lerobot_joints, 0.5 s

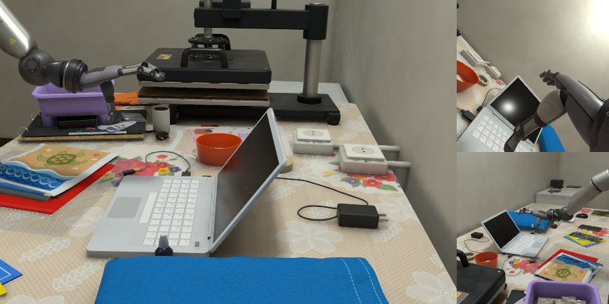R joints 161 6 -48 120 -15 38 20, 453 -506 181, 50 -43 -75, 58 -47 66, 81, tips 13 -31 88, 18 110 90, 3 111 91, -10 111 88. Torso joints 577. Camera 5 -1340 430, 59 72 -35, 78 -63 2
{"j1.pos": 160.9, "j2.pos": 6.1, "j3.pos": -47.9, "j4.pos": 120.3, "j5.pos": -15.2, "j6.pos": 38.4, "j7.pos": 19.8, "grip.pos": 100, "thumb_x.pos": 13.0, "thumb_y.pos": -31.5, "thumb_z.pos": 88.4, "index_x.pos": 18.3, "index_y.pos": 110.3, "index_z.pos": 89.8, "middle_x.pos": 3.2, "middle_y.pos": 110.6, "middle_z.pos": 90.7, "ring_x.pos": -10.5, "ring_y.pos": 111.4, "ring_z.pos": 87.7, "t1.pos": 576.8}

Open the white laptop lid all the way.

{"j1.pos": 162.3, "j2.pos": 2.7, "j3.pos": -50.0, "j4.pos": 123.4, "j5.pos": -18.2, "j6.pos": 38.7, "j7.pos": 24.2, "grip.pos": 100, "thumb_x.pos": 12.7, "thumb_y.pos": -32.1, "thumb_z.pos": 88.1, "index_x.pos": 18.2, "index_y.pos": 110.3, "index_z.pos": 89.8, "middle_x.pos": 3.9, "middle_y.pos": 110.1, "middle_z.pos": 90.9, "ring_x.pos": -10.0, "ring_y.pos": 111.0, "ring_z.pos": 87.8, "t1.pos": 576.3}
